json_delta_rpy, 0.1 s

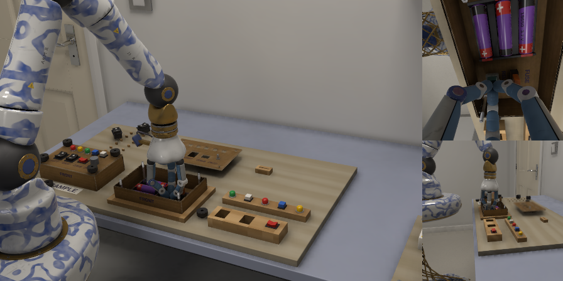R 378 -128 56, -7 -1 -100, 79 -61 -5, 3, tips 0 -9 147, 8 5 146, -8 5 147. Base. Camera -592 -832 766, 77 46 -44, 48 -87 -7

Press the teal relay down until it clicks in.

{"arm": {"position": {"x": 0.2, "y": 0.0, "z": -3.6}}}
